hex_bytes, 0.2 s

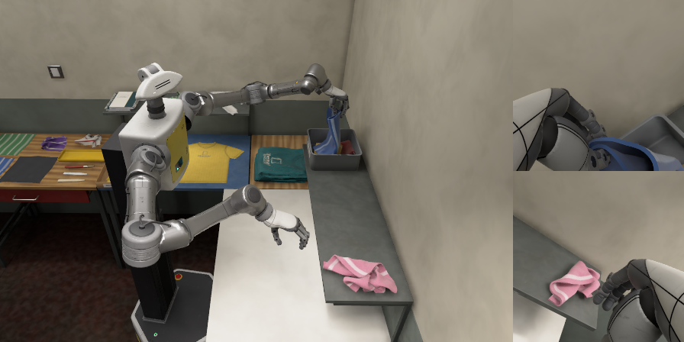R 116 989 914, 17 98 -3, 97 -18 -15, 59, tips 12 13 134, 25 88 136, 6 89 135, -11 89 131. L 390 915 1649, 9 100 0, -100 9 1, 2, tips 18 -44 132, 26 -62 135, 6 -62 135, -11 -56 132. Base. Camera 1485, 0 61 80, 100 0 0

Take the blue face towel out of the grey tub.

8008008008008008006E28008008008008008008008008008008008007FC8307728248027FEFFF800800800800800800800800800800800800800800800
